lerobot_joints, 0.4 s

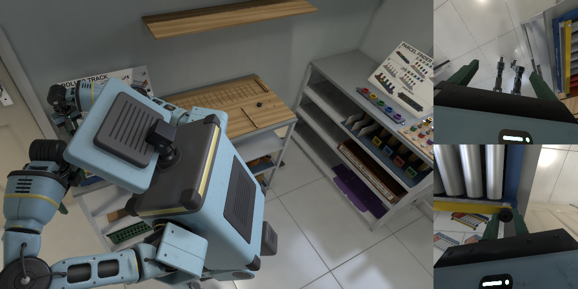R joints 122 24 -79 47 -98 97 -122, 688 -267 881, 0 1 -100, 58 82 0, 29. L joints 153 35 -86 109 -59 101 -101, 413 129 1066, 0 0 -100, 0 -100 0, 110. Torso joints 320. Base. Camera -65 526 1880, 7 -66 -75, -98 -18 7
{"right_j1.pos": 121.9, "right_j2.pos": 23.6, "right_j3.pos": -78.7, "right_j4.pos": 46.7, "right_j5.pos": -97.7, "right_j6.pos": 97.3, "right_j7.pos": -122.2, "right_grip.pos": 27, "left_j1.pos": 153.0, "left_j2.pos": 34.7, "left_j3.pos": -86.0, "left_j4.pos": 109.4, "left_j5.pos": -59.0, "left_j6.pos": 100.8, "left_j7.pos": -101.3, "left_grip.pos": 100, "t1.pos": 319.7, "forward.pos": 0.0, "left.pos": 0.0, "turn_left.pos": 0.0}

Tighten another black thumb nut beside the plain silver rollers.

{"right_j1.pos": 121.4, "right_j2.pos": 23.9, "right_j3.pos": -77.4, "right_j4.pos": 47.3, "right_j5.pos": -99.2, "right_j6.pos": 97.7, "right_j7.pos": -70.2, "right_grip.pos": 24, "left_j1.pos": 153.0, "left_j2.pos": 34.6, "left_j3.pos": -86.0, "left_j4.pos": 109.3, "left_j5.pos": -59.0, "left_j6.pos": 100.8, "left_j7.pos": -101.3, "left_grip.pos": 100, "t1.pos": 319.7, "forward.pos": -0.1, "left.pos": -0.1, "turn_left.pos": 0.0}
